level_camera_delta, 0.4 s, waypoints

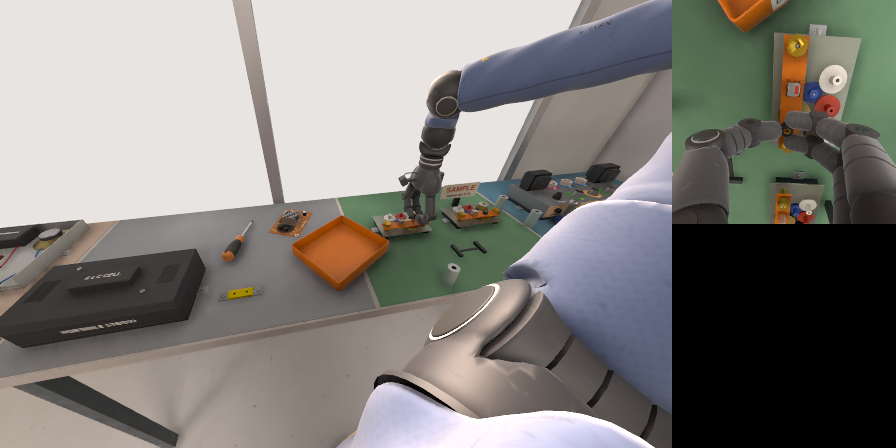R 258 422 588, 1 100 0, -19 0 98, 2, tips 0 -14 159, 15 11 160, -15 11 160. Base. Head -40 37. Camera 487, 0 60 80, 100 0 0

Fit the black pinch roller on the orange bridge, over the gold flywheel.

R498505500500500500498t500501499i500500500m500500500 B500500500 E500500
